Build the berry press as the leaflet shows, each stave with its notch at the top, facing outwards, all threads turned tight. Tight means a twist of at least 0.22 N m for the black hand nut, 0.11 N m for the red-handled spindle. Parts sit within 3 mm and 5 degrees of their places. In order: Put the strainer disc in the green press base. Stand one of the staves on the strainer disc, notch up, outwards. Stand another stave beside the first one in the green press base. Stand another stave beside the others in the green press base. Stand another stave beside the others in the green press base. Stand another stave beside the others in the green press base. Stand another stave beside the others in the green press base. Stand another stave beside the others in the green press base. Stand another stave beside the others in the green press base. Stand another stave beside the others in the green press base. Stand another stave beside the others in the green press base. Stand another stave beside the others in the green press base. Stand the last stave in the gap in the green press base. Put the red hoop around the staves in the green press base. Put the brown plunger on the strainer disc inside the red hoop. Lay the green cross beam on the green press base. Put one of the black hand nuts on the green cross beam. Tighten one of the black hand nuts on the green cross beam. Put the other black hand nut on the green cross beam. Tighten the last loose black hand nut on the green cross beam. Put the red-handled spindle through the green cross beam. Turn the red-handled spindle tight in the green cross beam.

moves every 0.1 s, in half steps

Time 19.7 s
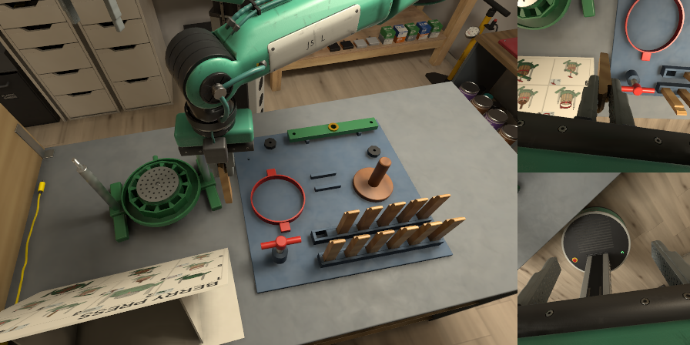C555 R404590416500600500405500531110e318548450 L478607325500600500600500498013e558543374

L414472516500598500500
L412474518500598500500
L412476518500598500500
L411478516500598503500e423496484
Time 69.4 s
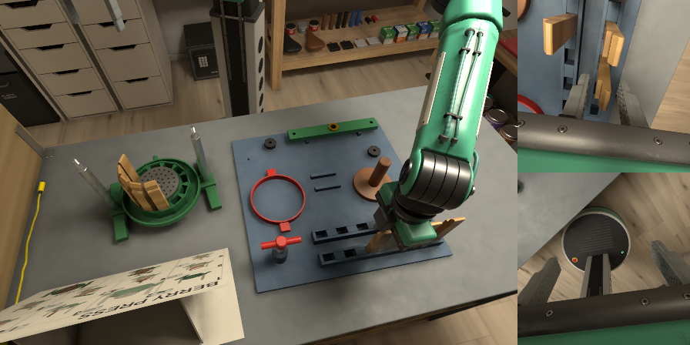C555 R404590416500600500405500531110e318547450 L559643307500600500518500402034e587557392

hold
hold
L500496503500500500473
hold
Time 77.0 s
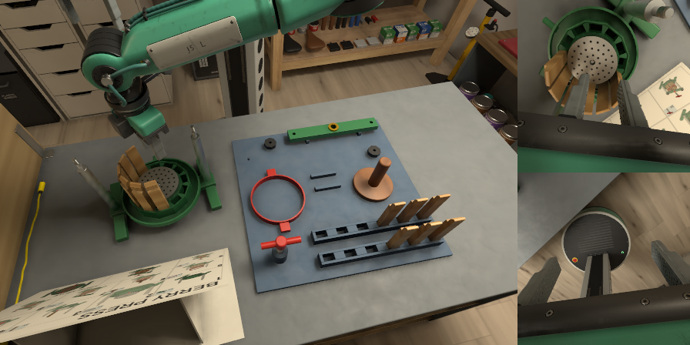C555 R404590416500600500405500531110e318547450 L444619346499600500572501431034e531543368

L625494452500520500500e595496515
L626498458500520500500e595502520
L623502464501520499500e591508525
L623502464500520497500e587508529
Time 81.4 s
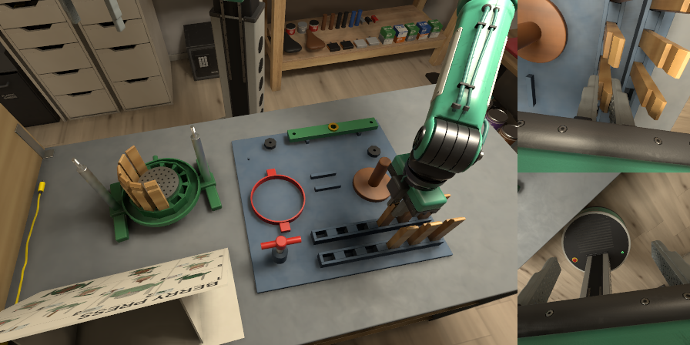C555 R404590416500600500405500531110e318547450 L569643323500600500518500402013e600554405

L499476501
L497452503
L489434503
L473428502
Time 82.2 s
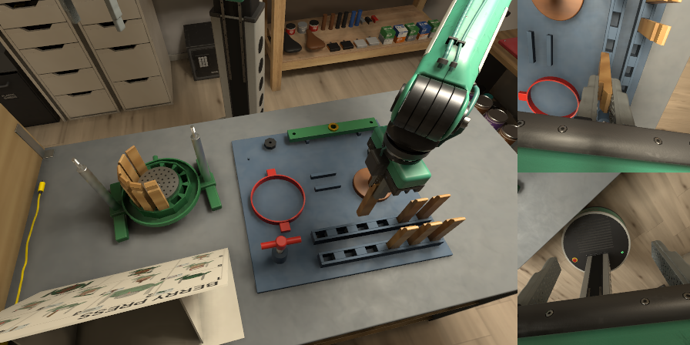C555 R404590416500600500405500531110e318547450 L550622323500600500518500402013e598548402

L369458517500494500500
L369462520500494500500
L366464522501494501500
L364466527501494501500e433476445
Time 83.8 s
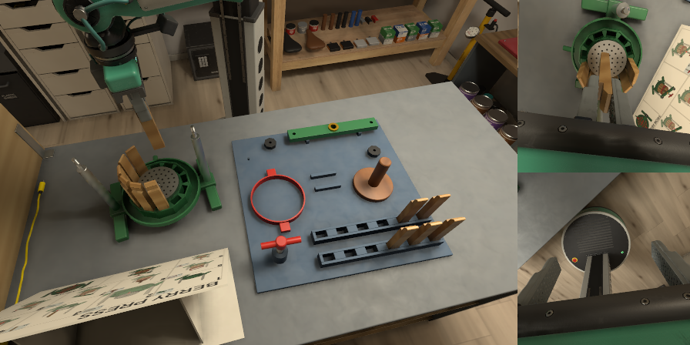C555 R404590416500600500405500531110e318547450 L438599355500600500534500406013e530532369

L431494542
L458500529
L485502513
L499500504
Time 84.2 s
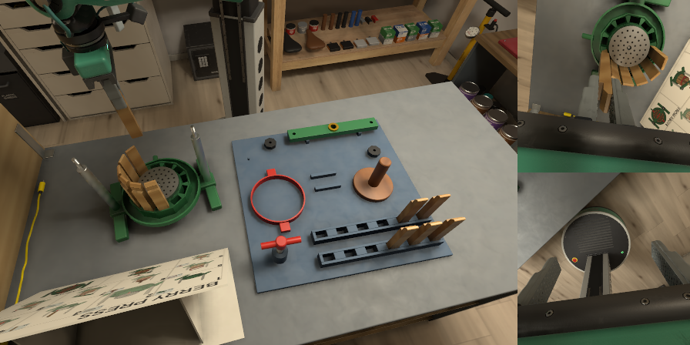C555 R403590417500600500405500531110e318547450 L427599361500600500534500406013e520532369

hold
hold
hold
hold
L504500501
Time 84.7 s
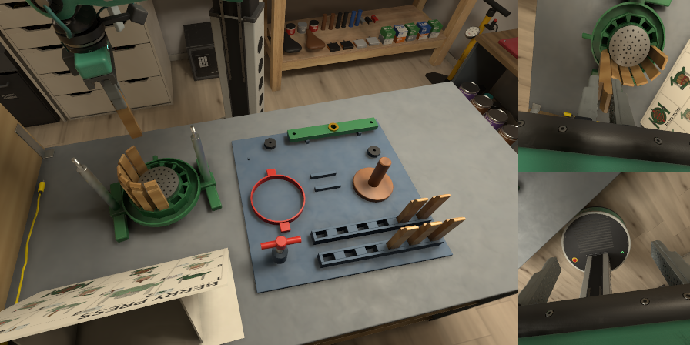C555 R404590417500600500405500531110e318547450 L427599361500600500534500406013e520532369

L507500501
hold
hold
hold
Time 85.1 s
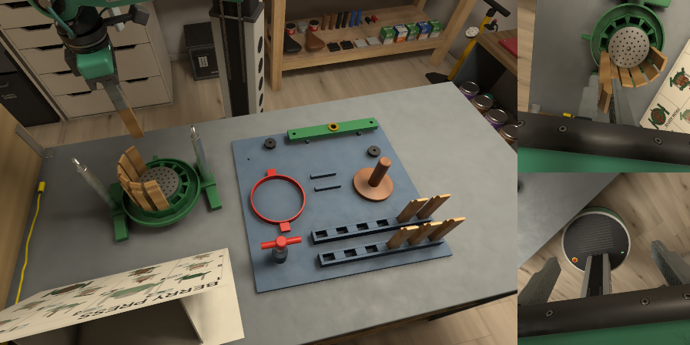C555 R404590417500600500405500531110e318547450 L428599361500600500534500406013e521532369

L503520503
L503546503
L504572501e493538493
L504586501501498501500e490544493
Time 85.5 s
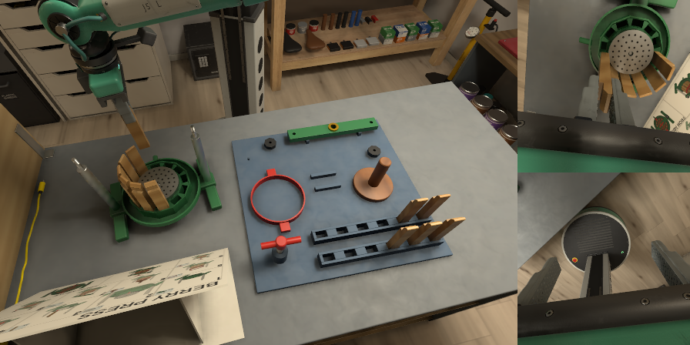C555 R404590416500600500405500531110e318547450 L428611361500600500535500406013e520537368

L503588503e491546494
L503584503499500501500e490544496
L501566501
L501546501
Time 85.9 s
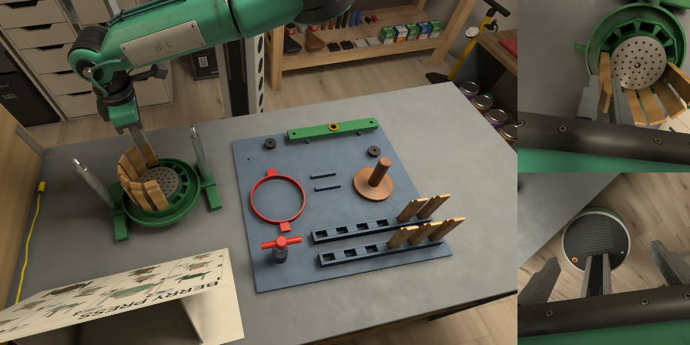C555 R404590416500600500405500531110e318547450 L428627361499600500535500406013e519545367

L503536503
L503532503
L501530501
L501526501
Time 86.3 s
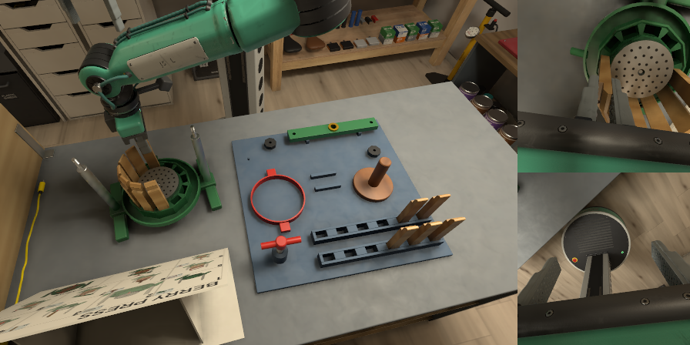C555 R404590417500600500405500531110e318547450 L428635361499600500535500406013e518550367

L501516501
hold
hold
L503498503500500500513
hold
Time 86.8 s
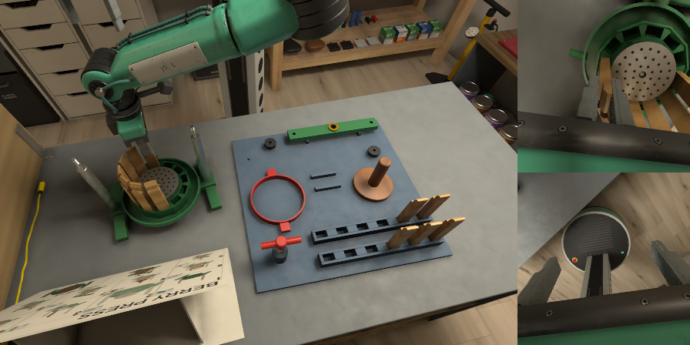C555 R404590417500600500405500531110e318547450 L428636361499600500535500406013e518552367

hold
L501498501
L501496501
L501478501
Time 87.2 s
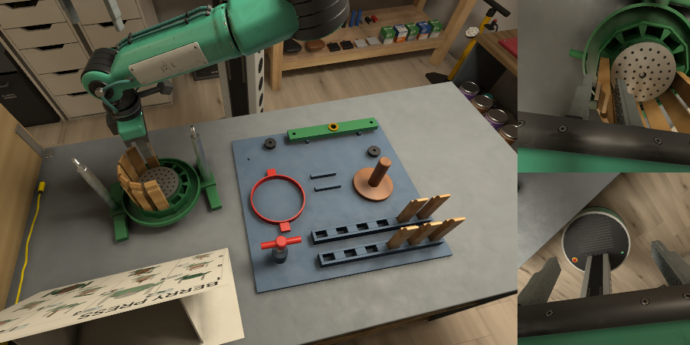C555 R404590417500600500405500531110e318547450 L428636361499600500535501406026e518552367

L501456501
L504436499e507462501
L514424494
L538432476
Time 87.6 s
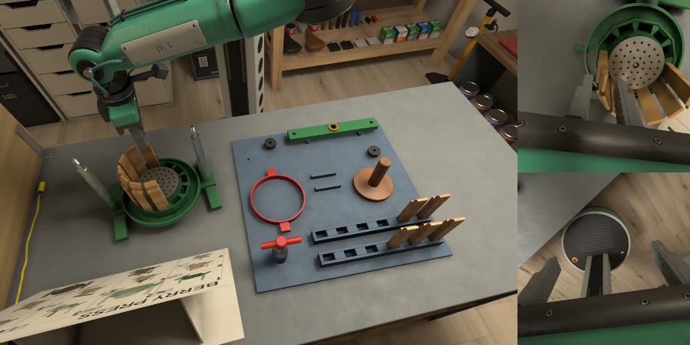C555 R404590417500600500405500531110e318547450 L429624360499600500535500406026e520544367

L566450456500502500508
L593468443e582484508
L610478437500504500500
L615488437500504500500
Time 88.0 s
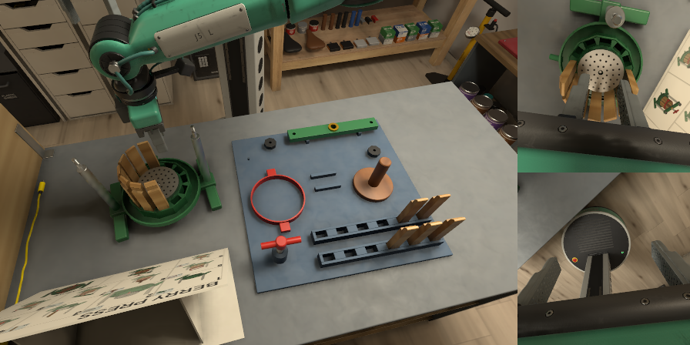C555 R404590416500600500405500531110e318547450 L447616349499600500533500406034e537540369

L615492440500504500500e588502519
L617498444500504500500e582504522
L618500445499506499500e581506526
L621506448500506497500e572512526
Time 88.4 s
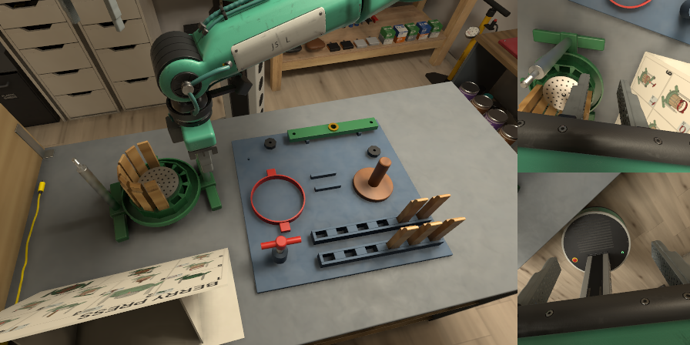C555 R404590417500600500405500531110e318547450 L473615335499600500530500405034e557541374

L621506451500504500500e570512529
L623508455500504500500e565510531
L623510458499506499500e561514532
L620510461499506499500e555516532
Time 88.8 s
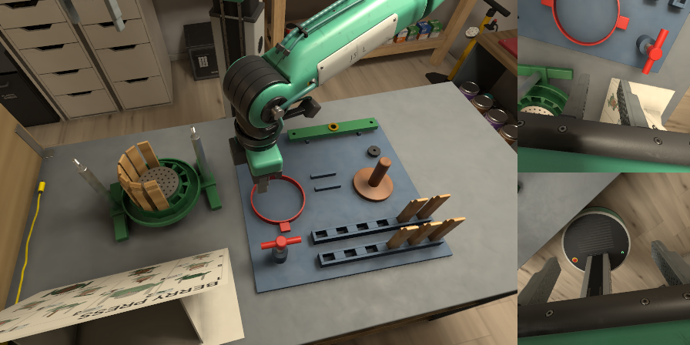C555 R404590416500600500405500531110e318547450 L499617325499600500526501403034e572543381

L624512462499504499500e550510532
L623512466500504500500
L624514468500504500500
L624516471499504499500
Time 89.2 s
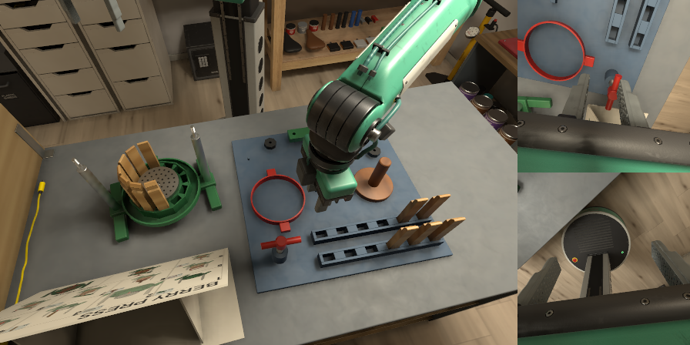C555 R404590416500600500405500531110e318548450 L526621317499600501523501403034e584547389

L627516473499506499500e530508524
L627518479
L623518481499504499500
L616522488
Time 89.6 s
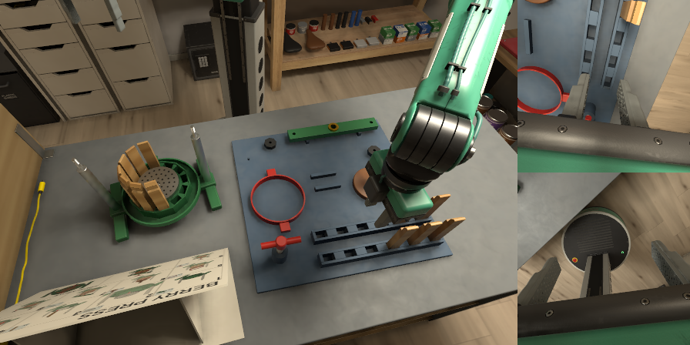C555 R404590416500600500405500531110e318547450 L554625311499600500519500402034e591549395

L599520491
L571516497
L542512500e497504497
L516504501e494496494
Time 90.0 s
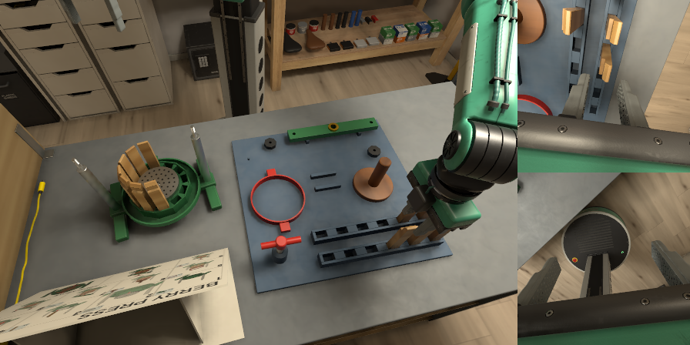C555 R404590416500600500405500531110e318547450 L570630309500600500519500402034e594551398

L503498503
hold
L500498503
L500500503500502500500
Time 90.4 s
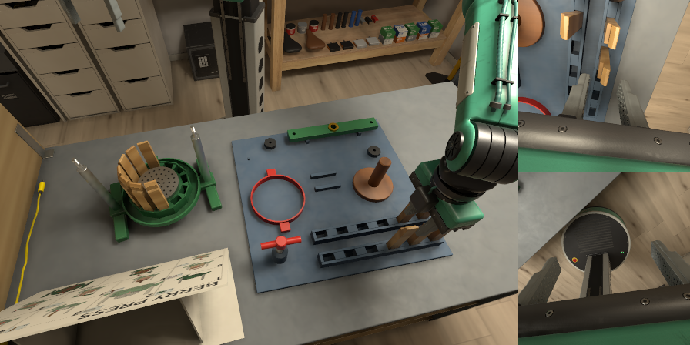C555 R404590416500600500405500531110e318547450 L571630309500600500519500402034e594551398

L500514503
L503530503
L503542503
L500546503
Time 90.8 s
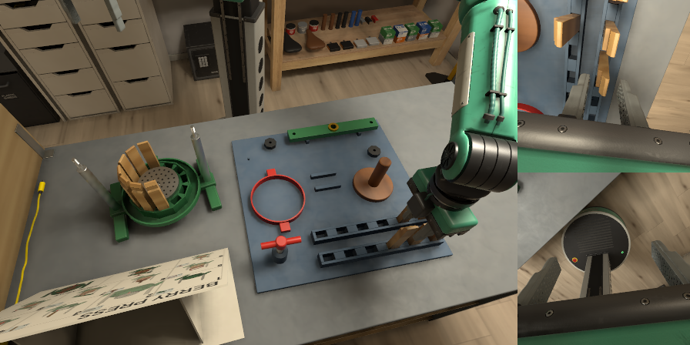C555 R404590416500600500405500531110e318547450 L572636309500600500518500402034e593553397

L499538504
L499524504
L497510503
hold
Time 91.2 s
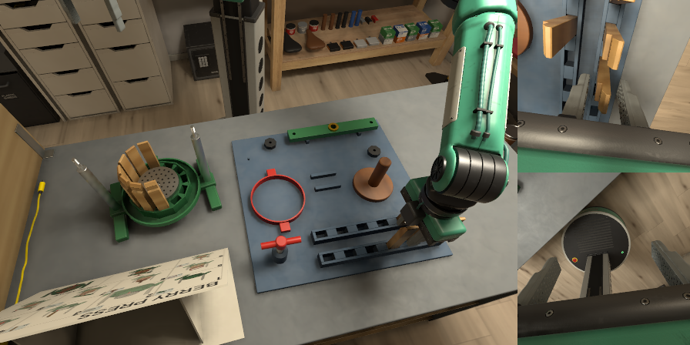C555 R404590416500600500405500531110e318547450 L572643309500600500518500402034e592556396

hold
L500496503500500500473
hold
hold
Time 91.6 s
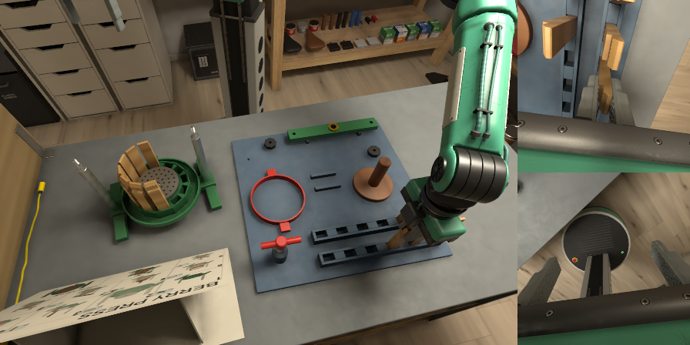C555 R404590416500600500405500531110e318547450 L572643309500600500518500402013e592556396

hold
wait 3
L497496503
L494494503
hold
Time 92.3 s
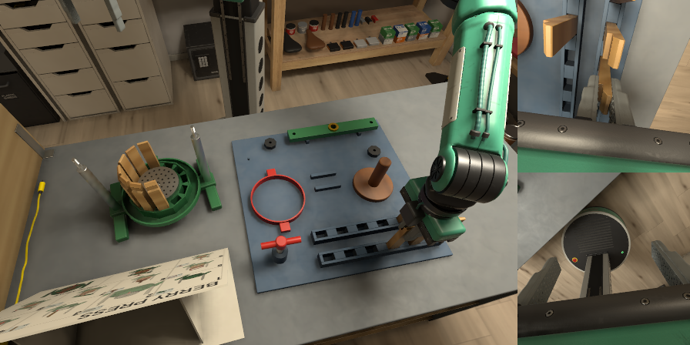C555 R404590416500600500405500531110e318547450 L571643309500600500518500402013e592556396

hold
hold
L497474503
L496450504
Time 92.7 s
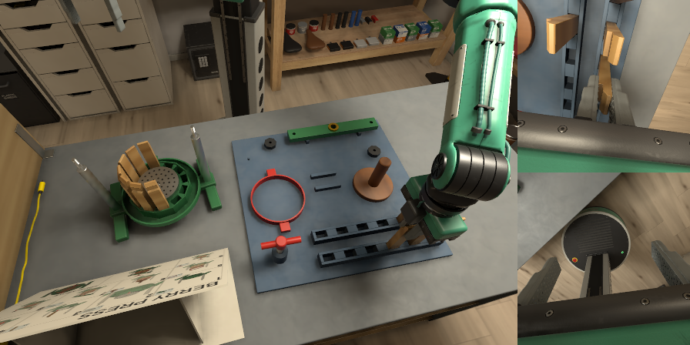C555 R404590416500600500405500531110e318547450 L571639309500600500518500402013e592555396

L487428504
L473416504e500470503
L438414509500502500500
L403422514
